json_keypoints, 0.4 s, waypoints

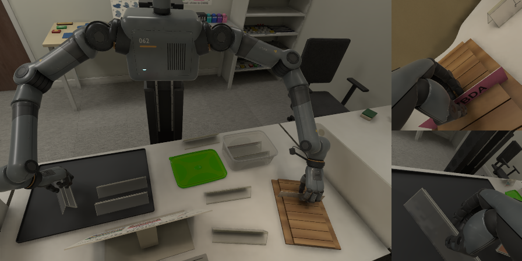R 388 -425 43, 1 1 -100, -73 68 0, 17, tips 18 28 124, 25 64 125, 6 60 124, -13 41 61. L 522 556 46, 2 1 -100, -98 21 -2, 16, tips 17 -31 124, 25 -63 124, 6 -63 125, -14 -63 121. Base. Camera 915 -9 814, -72 15 -68, 14 99 7
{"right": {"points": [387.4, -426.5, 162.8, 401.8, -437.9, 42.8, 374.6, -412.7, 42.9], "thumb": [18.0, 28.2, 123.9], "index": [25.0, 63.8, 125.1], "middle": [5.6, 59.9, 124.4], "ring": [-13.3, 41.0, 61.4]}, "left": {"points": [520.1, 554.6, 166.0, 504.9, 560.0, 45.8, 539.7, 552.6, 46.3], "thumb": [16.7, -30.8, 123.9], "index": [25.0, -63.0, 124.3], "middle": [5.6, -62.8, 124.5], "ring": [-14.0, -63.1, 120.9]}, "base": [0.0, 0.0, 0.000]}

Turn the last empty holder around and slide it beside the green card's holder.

{"right": {"points": [387.7, -426.6, 157.8, 399.4, -427.3, 37.8, 377.5, -424.2, 37.7], "thumb": [14.2, 36.7, 121.8], "index": [24.9, 56.5, 123.2], "middle": [5.6, 58.6, 123.8], "ring": [-13.2, 41.0, 61.3]}, "left": {"points": [520.5, 553.9, 165.9, 505.0, 559.4, 45.7, 540.3, 551.9, 46.2], "thumb": [16.8, -31.4, 124.0], "index": [25.4, -63.4, 124.3], "middle": [5.6, -62.6, 124.5], "ring": [-14.3, -62.7, 120.9]}}
